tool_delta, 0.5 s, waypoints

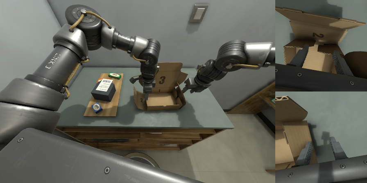R 316 437 380, -4 97 26, 100 3 4, 45. L 55 460 378, 0 100 0, 2 0 100, 61. Base. Head 14 49. Camera 532, 0 76 65, 100 0 0

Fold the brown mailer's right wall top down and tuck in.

R501501502500500500501 L495502511496500494501 B500500500 E499500
